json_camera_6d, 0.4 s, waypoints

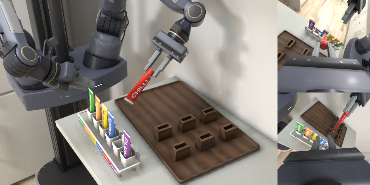R -158 -22 999, 67 27 70, 75 -20 -64, 26. L 43 -70 1044, -60 80 4, -75 -59 29, 25. Base. Camera 782, -2 -83 -55
{"right": {"position": [-0.158, -0.022, 0.999], "rotation": [0.032, -0.942, 0.333, 0.746, -0.199, -0.636], "gripper": 0.026}, "left": {"position": [0.043, -0.070, 1.044], "rotation": [-0.259, -0.147, -0.955, -0.754, -0.587, 0.295], "gripper": 0.025}, "base": [0.000, 0.000, 0.000]}

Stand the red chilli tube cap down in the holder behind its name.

{"right": {"position": [-0.184, -0.037, 0.961], "rotation": [-0.019, -0.954, -0.299, 0.564, 0.237, -0.791], "gripper": 0.026}, "left": {"position": [-0.043, -0.083, 1.024], "rotation": [0.132, -0.449, -0.883, -0.560, -0.770, 0.308], "gripper": 0.022}, "base": [0.000, 0.000, 0.000]}
